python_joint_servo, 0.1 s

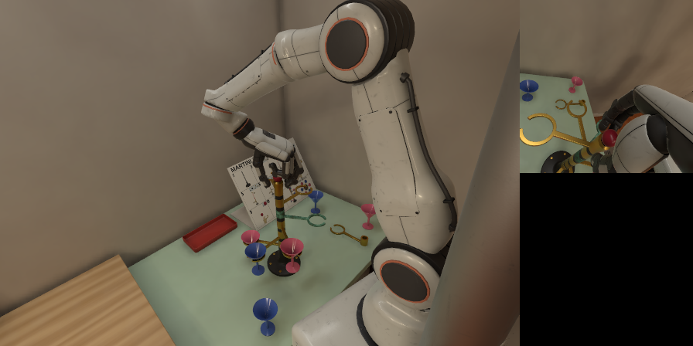R joints -12 15 101 -63 110 104, 519 -18 356, 2 -1 -100, -51 -86 0, 42, tips 21 35 176, 33 98 178, 9 98 178, -14 57 94, -30 55 84. Torso joints 576. Base. Camera -106 367 790, 78 -41 -48, -51 -86 -9
arm.servo_j([-0.216, 0.255, 1.764, -1.095, 1.926, 1.809])
arm.gripper.move(0.042)
arm.move_thumb(0.021, 0.035, 0.176)
arm.move_index(0.033, 0.098, 0.178)
arm.move_middle(0.009, 0.098, 0.178)
arm.move_ring(-0.014, 0.057, 0.094)
arm.move_little(-0.030, 0.055, 0.084)
torso.move(0.576)
base.move(0.000, 0.000, 0.000)

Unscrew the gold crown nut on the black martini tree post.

arm.servo_j([-0.136, 0.379, 1.598, -1.050, 2.175, 1.939])
arm.move_thumb(0.021, 0.034, 0.176)
arm.move_index(0.033, 0.099, 0.178)
